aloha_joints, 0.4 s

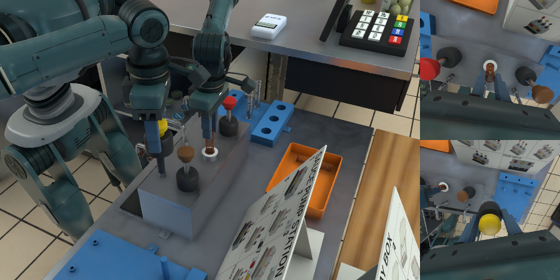R joints 111 43 -95 99 -74 97 -148, 455 -190 1132, 1 -1 -100, 41 -91 1, 51. L joints 100 15 -103 90 100 -79 -105, 456 12 1002, 0 -1 -100, 3 -100 1, 20. Torso joints 438. Base. Camera 790 -630 1567, -36 69 -63, 89 45 -1
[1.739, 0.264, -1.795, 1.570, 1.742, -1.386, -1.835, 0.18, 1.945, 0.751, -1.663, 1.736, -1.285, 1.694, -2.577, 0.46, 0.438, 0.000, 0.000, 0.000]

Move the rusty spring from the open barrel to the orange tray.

[1.809, 0.281, -1.757, 1.558, 1.795, -1.444, -1.870, 0.16, 1.943, 0.750, -1.664, 1.737, -1.287, 1.692, -2.576, 0.39, 0.440, 0.000, 0.000, 0.000]
